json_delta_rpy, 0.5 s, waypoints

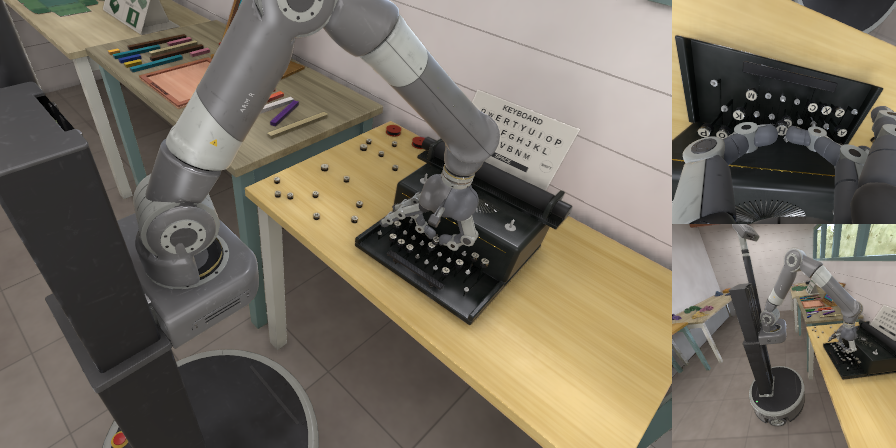R 536 -214 101, 5 8 -100, -25 97 6, 9, tips 0 -20 158, 30 115 164, 0 13 160, -30 115 165. Base. Camera -136 -575 784, 52 53 -67, 74 -67 5

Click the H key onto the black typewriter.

{"arm": {"position": {"x": 6.2, "y": -13.9, "z": -15.1}, "rotation": {"roll": -0.5, "pitch": -0.4, "yaw": -0.3}, "grip": 0.05, "thumb": {"thumb_x": 0.0, "thumb_y": 1.3, "thumb_z": -0.4}, "index": {"index_x": 0.0, "index_y": 0.9, "index_z": -0.4}, "middle": {"middle_x": 0.0, "middle_y": -1.6, "middle_z": -0.9}, "ring": {"ring_x": 0.0, "ring_y": 5.2, "ring_z": -4.5}}}
